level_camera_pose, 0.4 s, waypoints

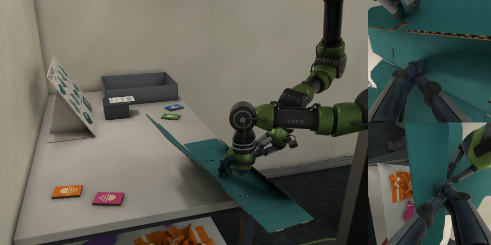R 232 536 991, -73 55 -40, -48 -83 -26, 0, tips 0 28 139, 12 16 150, -12 20 154. L 137 562 925, -22 85 48, 34 53 -78, 0, tips 0 -28 140, 12 -19 154, -12 -18 153. Base. Camera 1375, 0 38 93, 100 0 0
R558634498427555460452417474000t500500500i500500500m500500500 L534641481478585548534553422000t500500500i500500500m500500500 B500500500

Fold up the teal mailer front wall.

R556636497432562462445422470000t500504497i500499501m500495501 L535644481479587546536550421000t500494495i500517495m500522493
